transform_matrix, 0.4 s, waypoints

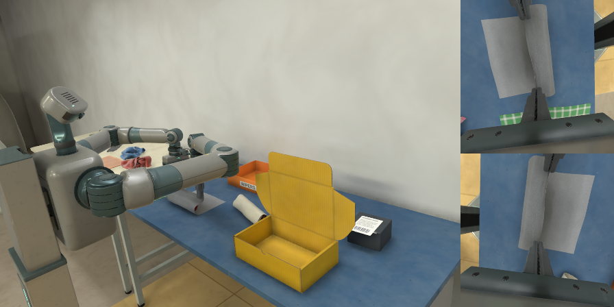R 586 58 73, -10 -1 -99, 99 1 -10, 2. L 584 244 74, -10 -1 -99, -99 -1 10, 2. Base. Camera -249 -1208 751, 61 73 -31, 74 -66 -11
right matrix: -0.012 0.994 -0.104 0.586 1.000 0.012 -0.007 0.058 -0.006 -0.104 -0.995 0.073; gripper: 0.002
left matrix: 0.009 -0.995 -0.102 0.584 -1.000 -0.009 -0.007 0.244 0.006 0.102 -0.995 0.074; gripper: 0.002
base: 0.000 0.000 0.000

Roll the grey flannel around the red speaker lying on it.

right matrix: -0.013 0.995 -0.099 0.623 1.000 0.012 -0.006 0.058 -0.005 -0.099 -0.995 0.065; gripper: 0.000
left matrix: 0.010 -0.995 -0.098 0.621 -1.000 -0.010 -0.006 0.245 0.005 0.098 -0.995 0.066; gripper: 0.001
